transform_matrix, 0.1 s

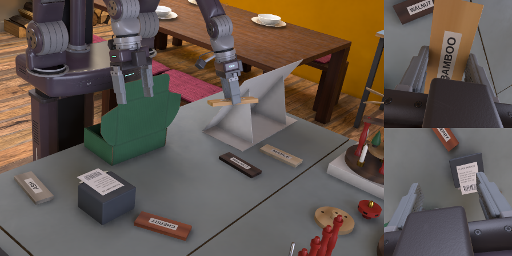R 487 -191 344, 31 -1 -95, 0 -100 1, 79. L 527 177 266, 36 7 -93, 82 -51 27, 54. Base. Camera 1347 -945 845, -58 68 -45, 71 69 12
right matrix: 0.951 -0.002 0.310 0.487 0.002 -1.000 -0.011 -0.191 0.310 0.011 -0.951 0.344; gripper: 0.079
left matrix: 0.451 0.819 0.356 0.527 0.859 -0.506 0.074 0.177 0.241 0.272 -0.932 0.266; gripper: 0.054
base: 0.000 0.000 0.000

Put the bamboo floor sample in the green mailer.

right matrix: 0.950 -0.002 0.311 0.487 0.002 -1.000 -0.011 -0.191 0.311 0.011 -0.950 0.344
left matrix: 0.124 0.913 0.389 0.499 0.972 -0.190 0.136 0.184 0.198 0.362 -0.911 0.316; gripper: 0.046
